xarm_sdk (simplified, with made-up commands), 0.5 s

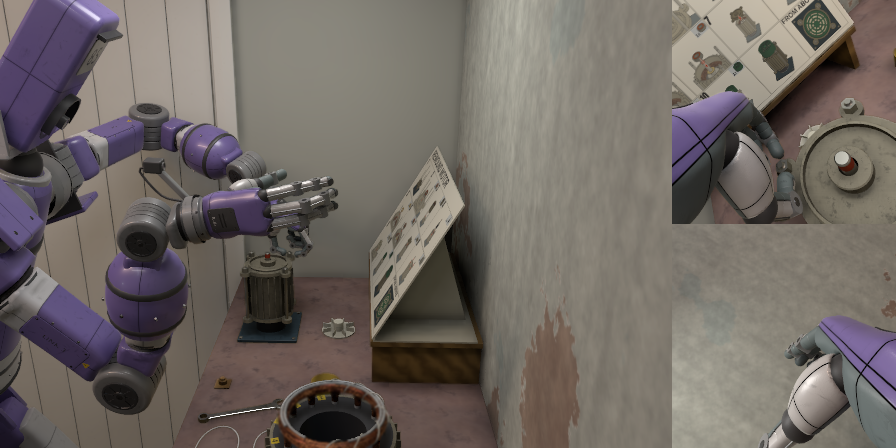R 545 -237 489, 83 53 17, 52 -85 10, 96, tips 15 -12 123, 21 106 124, 4 106 125, -13 107 122. L 529 267 158, 0 -1 -100, -94 35 -1, 9, tips 18 -30 106, 18 -64 108, 6 -44 74, -10 -40 66. Base. Camera 525 -1099 747, 7 93 -35, 100 -8 0
right.set_servo_cartesian([544.9, -237.2, 489.4, 28.9, -78.5, -177.1])
right.set_gripper_position(850)
right.move_thumb(15.0, -12.1, 123.1)
right.move_index(21.1, 105.7, 124.2)
right.move_middle(4.0, 106.3, 125.3)
right.move_ring(-12.5, 106.7, 121.6)
left.set_servo_cartesian([528.6, 267.4, 157.8, -179.7, -0.5, -110.2])
left.set_gripper_position(76)
left.move_thumb(17.8, -30.1, 106.1)
left.move_index(17.7, -63.8, 107.5)
left.move_middle(6.3, -43.6, 74.3)
left.move_ring(-9.9, -40.4, 66.3)
base.move(0.0, 0.0, 0.0)

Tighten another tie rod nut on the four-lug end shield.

right.set_servo_cartesian([544.8, -237.4, 489.1, 29.3, -78.3, -177.5])
right.move_thumb(14.9, -12.0, 123.1)
left.set_servo_cartesian([528.6, 266.8, 157.8, -179.7, -0.5, -110.3])
left.set_gripper_position(33)
left.move_thumb(17.8, -32.7, 105.5)
left.move_index(18.4, -55.7, 106.7)
left.move_middle(6.2, -43.8, 73.9)
left.move_ring(-9.9, -40.4, 66.6)
